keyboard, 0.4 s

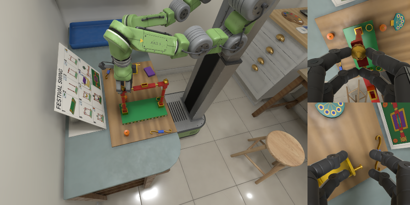R -156 694 731, -29 94 -18, -95 -28 12, 34, tips 18 -25 146, 18 25 147, -18 25 146, -18 -25 146. L -82 552 431, 0 100 0, 5 0 100, 19, tips 18 17 147, 18 -18 147, -18 -6 143, -18 8 143. Base. Camera 813, 6 84 54, 100 -8 0

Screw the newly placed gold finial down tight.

R> x1 L> a8 s13 e50 x14 thumb 0 2 0 index 0 -4 2 middle 0 -3 1 ring 0 3 1
